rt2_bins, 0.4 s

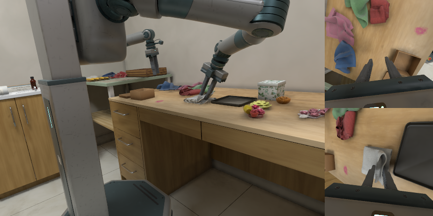R 526 -163 767, -2 48 -88, 4 -88 -48, 28. L 563 293 892, 14 0 -99, -86 -50 -12, 47. Base. Camera -282 -832 962, 60 77 -23, 77 -63 -9

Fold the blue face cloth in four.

0 128 115 132 109 128 128 188 128 128 128 128 128 128 162 128 128 128
